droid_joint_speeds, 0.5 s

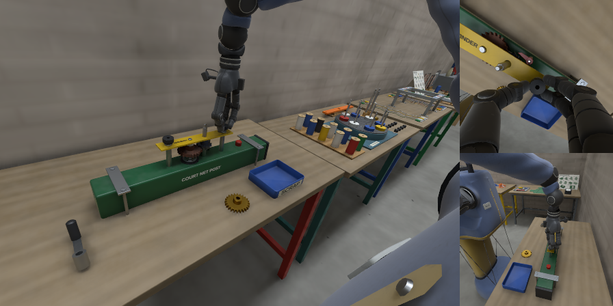R joints 137 37 -134 117 -64 26 -138, 679 -247 183, 0 0 -100, 51 -86 0, 21, tips 0 -23 176, 15 21 178, -15 19 177. Torso joints 562. Camera 152 163 472, 65 -56 -51, -60 -79 11

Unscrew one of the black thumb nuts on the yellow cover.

[-0.11, 0.07, 0.17, 0.00, -0.16, -0.06, 0.67, 0.80, 0.000, -0.035, 0.010, 0.000, 0.030, 0.007, 0.000, 0.028, 0.007, 0.000]
